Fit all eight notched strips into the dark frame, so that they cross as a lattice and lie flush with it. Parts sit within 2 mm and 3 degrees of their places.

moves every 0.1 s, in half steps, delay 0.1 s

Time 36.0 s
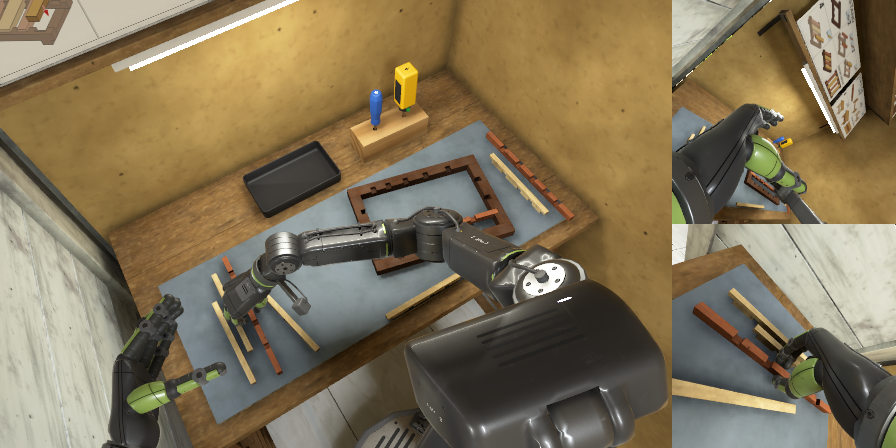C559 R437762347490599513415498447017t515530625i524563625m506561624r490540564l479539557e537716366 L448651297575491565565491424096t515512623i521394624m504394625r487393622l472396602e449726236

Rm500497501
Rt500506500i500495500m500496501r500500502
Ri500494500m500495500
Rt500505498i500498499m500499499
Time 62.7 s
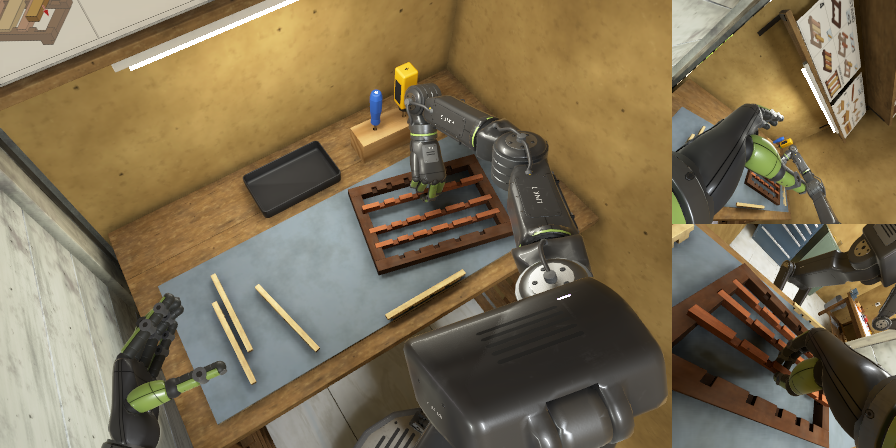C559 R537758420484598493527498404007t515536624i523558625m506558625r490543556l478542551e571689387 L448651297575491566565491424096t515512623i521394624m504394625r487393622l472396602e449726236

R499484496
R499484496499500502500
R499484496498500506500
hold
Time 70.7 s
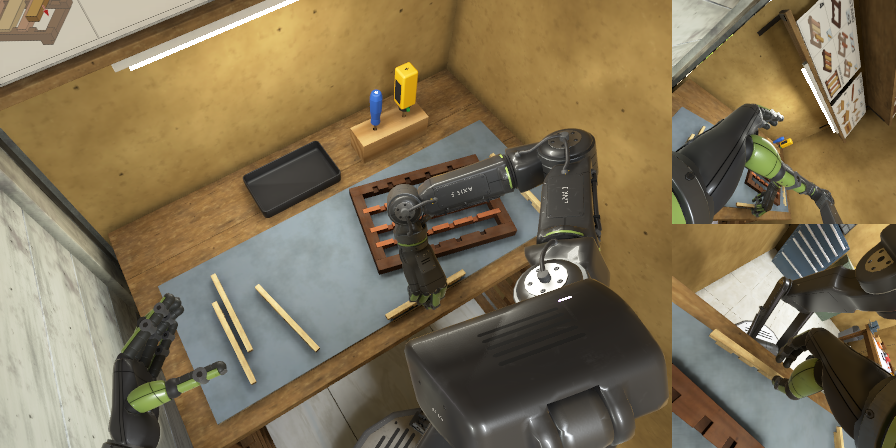C559 R530757355486599492552500415019t515530624i524564625m507564625r490540566l479539559e591685384 L448651297575491566565491424096t515512623i521394624m504394625r487393622l472396602e449726236

R501516498
R501520498
R501520498
R501516498
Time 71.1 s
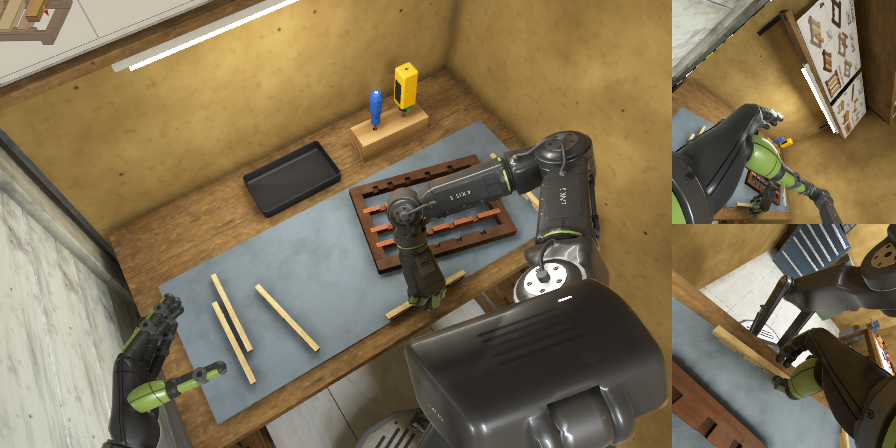C559 R530761355486599492552500414019t515530624i524564625m507564625r490540566l479539559e590687384 L448651297575491566565491424096t515512623i521394624m504394625r487393622l472396602e449726236

R501512498t500505500i500496500m500496500
R501506498
R501502498t500505500i500496500m500496500
Rt500505500i500496500m500496500
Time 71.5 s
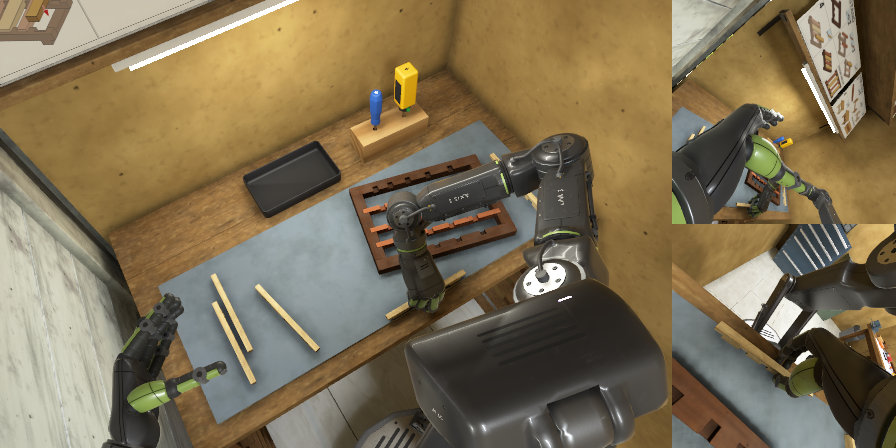C559 R530763355486599492552500415011t515534624i524560625m507560625r490540566l479539559e589688384 L448651297575491565565491424096t515512623i521394624m504394625r487393622l472396602e449726236

Rt500505500i500496500m500496500
Rt500499500i500497500m500501500
Rt500506498i499498499m499498499
Rt501513495i498496498m499495497r500500497l500500498
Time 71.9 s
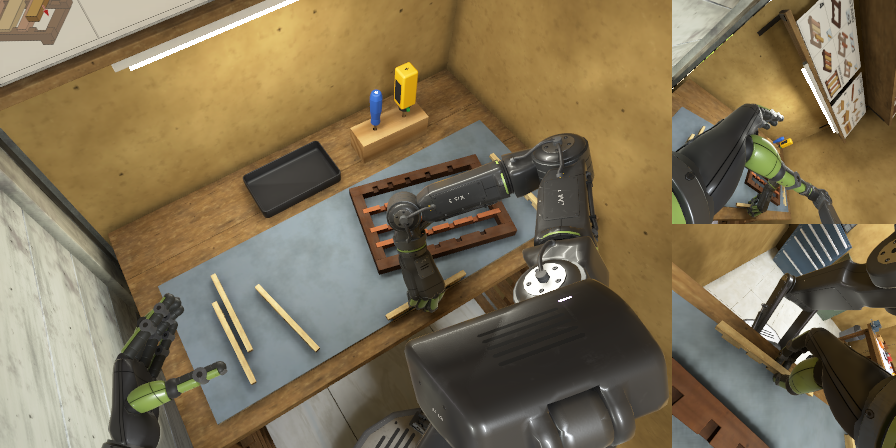C559 R530763355486599492552500415010t515534625i524558626m507559625r490540566l479539559e589688384 L448651297575491565565491424096t515512623i521394624m504394625r487393622l472396602e449726236

Rt502517494i498494498m499493497
R501496496i499493498r500500497l501500497
R501484496i499492497m500493497r500500497
R501470498l501501498
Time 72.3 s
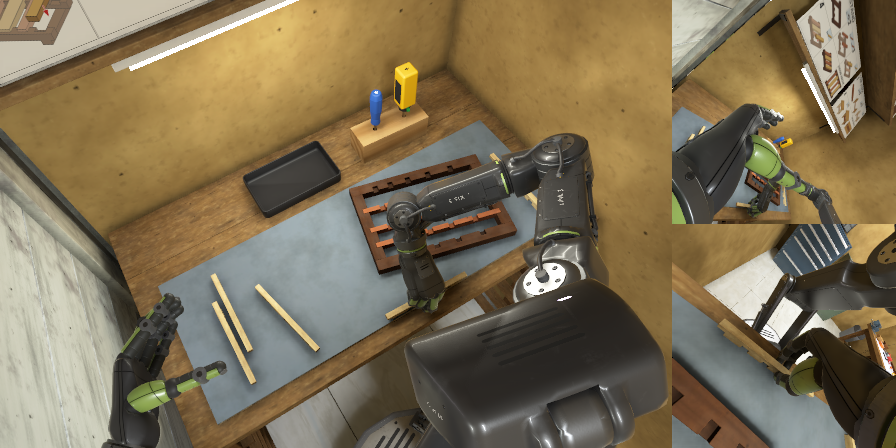C559 R530762355486599492552500414007t515537624i524559625m506559625r490540562l479539556e590687384 L448651297575491565565491424096t515512623i521394624m504394625r487393622l472396602e449726236

R500454500t501514495r500500497l500500498
R500442500500502500500
R499440502504506501500r500501497l500500498
R497446508505512504500
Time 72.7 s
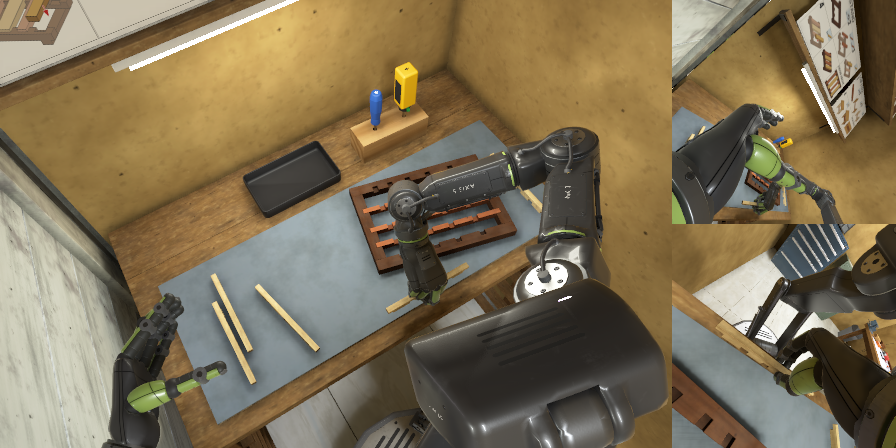C559 R530753355486599493551501414007t515536624i524558625m507559625r490540560l479540554e591684384 L448651297575491565565491424096t515512623i521394624m504394625r487393622l472396602e449726236

R494462517509522505500r500501498l500501498
R492480523513528504500
R490492524515532505500r500501498l500501498
R489498526517532506500
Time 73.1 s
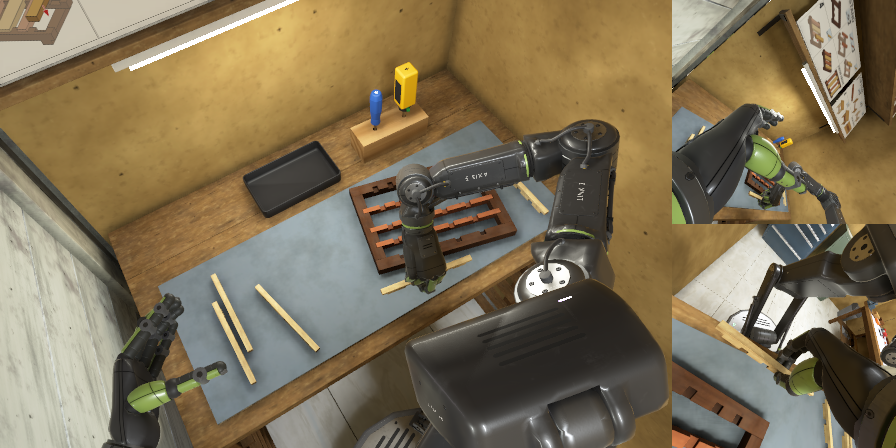C559 R528746360482598503535510407007t515536624i524558625m507559625r490541557l478541552e596679383 L449651297575491565565491424096t515512623i521394624m504394625r487393622l472396602e449726236

R491498527518532504500
R489498526518534504500r499502499l500501500
R489498526516534503500
R489498528512534502500
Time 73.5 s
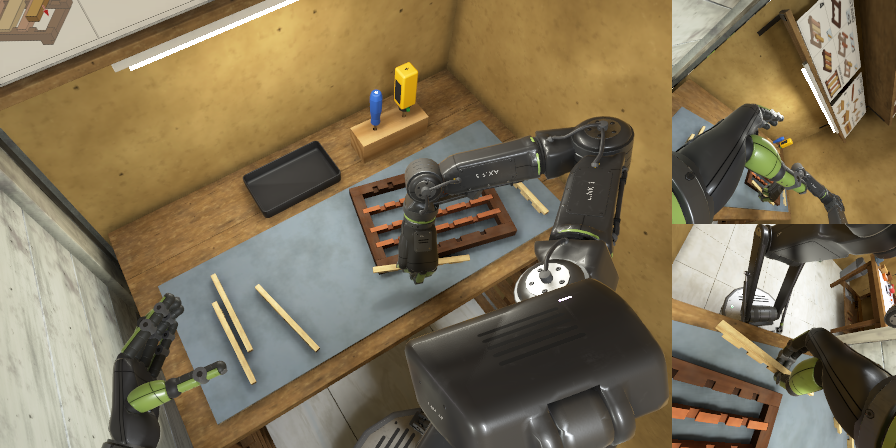C559 R526746367482596521509523403007t515536624i524558625m507559625r490543556l478542551e600676382 L448651297575491565565491424096t515512623i521394624m504394625r487393622l472396602e449726236

R488498530511536499500
R487498532506536500500
R487498532502536501500
R489498532497536501500
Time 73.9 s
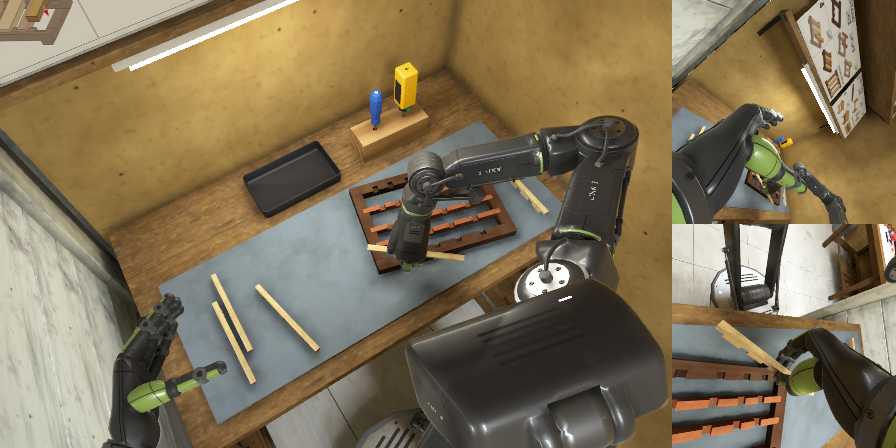C559 R523746375489595530483528406007t515536624i524558625m507559625r489543556l478542551e602675381 L448651297575491565565491424096t515512623i521394624m504394625r487393622l472396602e449726236

R487496532493536502500
R488496534491536503500
R488496534489534507500
R489498532489534509500
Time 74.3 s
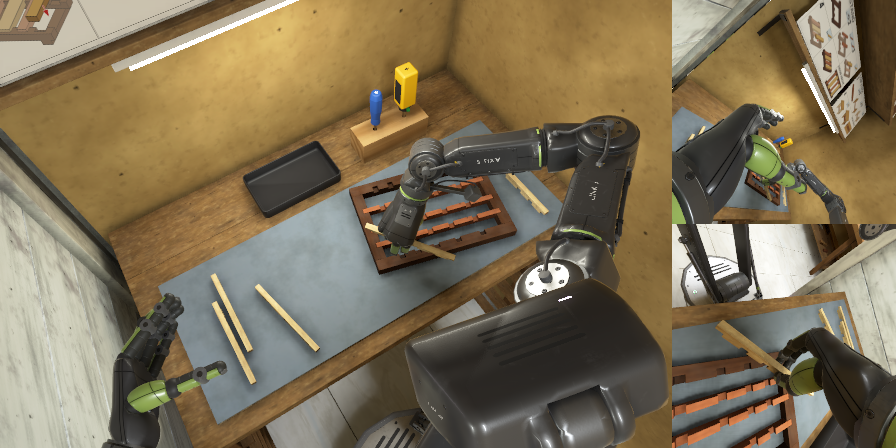C559 R521746384495597525454520414007t515536624i524558625m507559625r489543556l478542551e602675381 L448651297575491566565491424096t515512623i521394624m504394625r487393622l472396602e449726236

R489498532489534509500
R490496530488532511500
R492496531488532511500
R491496533490534511500
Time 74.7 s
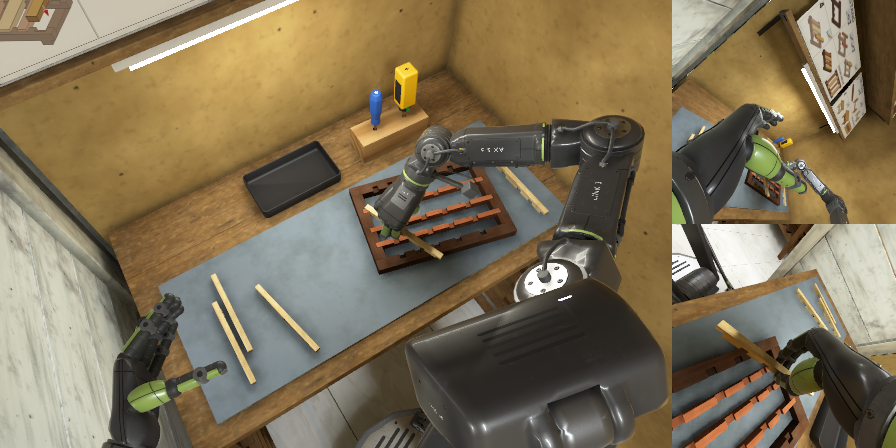C559 R518746391493598517432508427007t515536624i524558625m507559625r489543556l478542551e604674380 L449651297575491565565491424096t515512623i521394624m504394625r487393622l472396602e449726236

R488496534492536510500
R489498532493536508500
R489500532496536505500
R489502532499534504500
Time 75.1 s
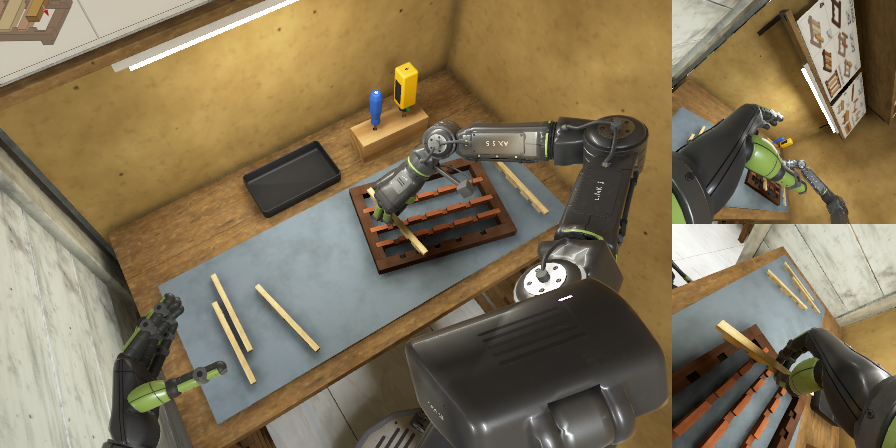C559 R516746398491599513416500445007t515536624i524558625m507559625r489543556l478542551e605674380 L449651297575491566565491424096t515512623i521394624m504394625r487393622l472396602e449726236

R489512528501532503500
R492522525502528501500
R494526517500520500500
R497528509500514500500
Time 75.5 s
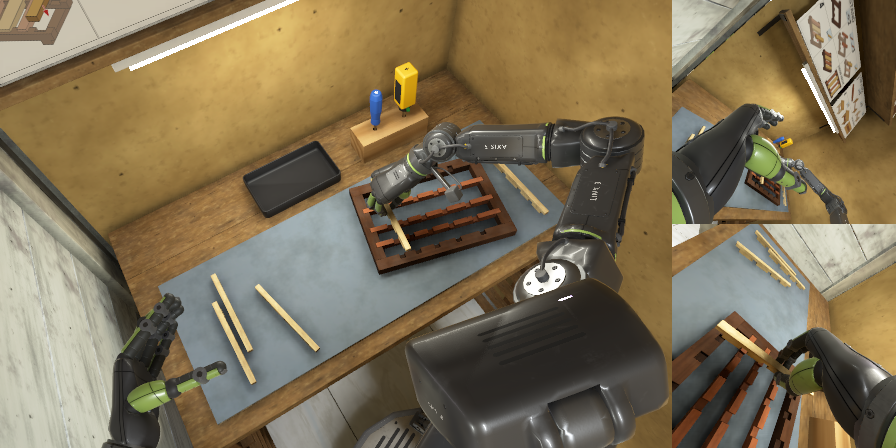C559 R514750405493599515406499466007t515536624i524558625m507559625r489543556l478542551e604675380 L448651297575491566565491424096t515512623i521394624m504394625r487393622l472396602e449726236

R497524503
R498514499
R501504498
hold
